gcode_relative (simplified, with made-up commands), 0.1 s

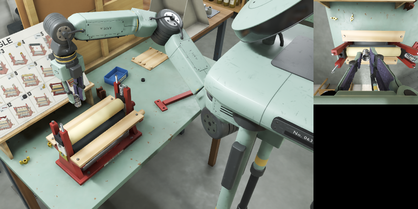R 641 256 280, 0 0 -100, 0 -100 0, 20. Base. Camera -56 650 928, 48 -56 -67, -76 -65 0

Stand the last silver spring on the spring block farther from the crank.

G91 G1 X-7.2 Y21.0 Z7.8 A0.0 B0.0 C0.0 S14.8
